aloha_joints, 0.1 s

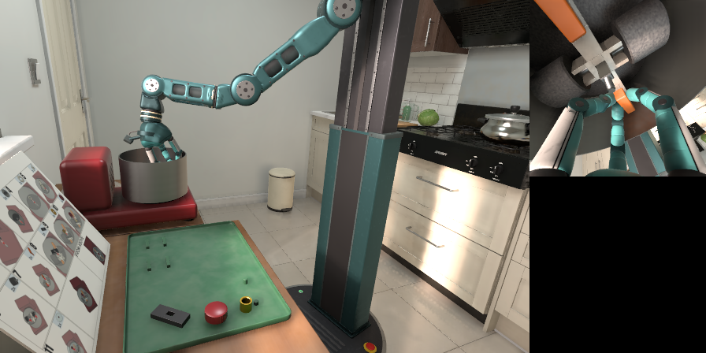R joints 33 43 53 15 -89 133, 485 -270 157, -41 -4 -91, -87 -29 40, 13, tips 0 -11 152, 20 12 154, -9 5 152. Torso joints 766. Base. Camera 824 664 445, -58 -75 -31, -80 60 4
[0.571, 0.746, 0.930, 0.267, -1.550, 2.314, 0.09, 0.000, -0.011, 0.152, 0.020, 0.012, 0.154, -0.009, 0.005, 0.152, 0.766, 0.000, 0.000, 0.000]

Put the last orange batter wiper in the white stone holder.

[0.573, 0.749, 0.902, 0.270, -1.530, 2.293, 0.00, 0.000, -0.008, 0.152, 0.012, 0.007, 0.151, -0.005, 0.003, 0.150, 0.766, 0.000, 0.000, 0.000]
